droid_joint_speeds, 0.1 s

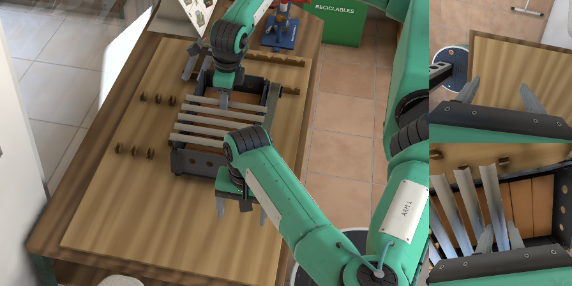R joints 95 17 -98 97 -86 83 -105, 545 13 124, 0 0 -100, 9 -100 0, 29. L joints 122 80 -122 132 -87 86 -35, 402 374 142, -1 0 -100, 100 8 -1, 80. Torso joints 640. Base. Camera 252 1129 1121, 19 -68 -71, -96 -29 2

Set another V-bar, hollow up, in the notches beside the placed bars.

[0.07, 0.01, 0.05, 0.00, 0.08, 0.07, 0.03, 0.73, 0.00, 0.00, 0.00, 0.00, 0.00, 0.00, 0.00, 0.28, 0.001, 0.000, 0.000, 0.00]
